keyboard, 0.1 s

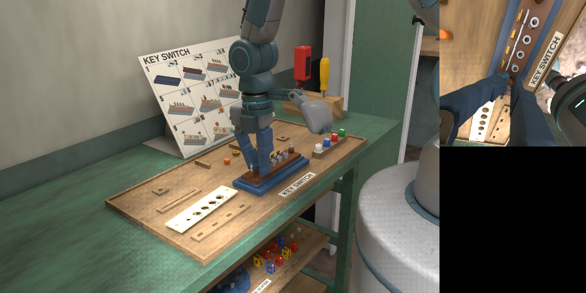R 72 391 761, 5 100 -4, 78 -7 -62, 8. Camera 442, -2 40 92, 100 6 0

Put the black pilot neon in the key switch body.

> z14
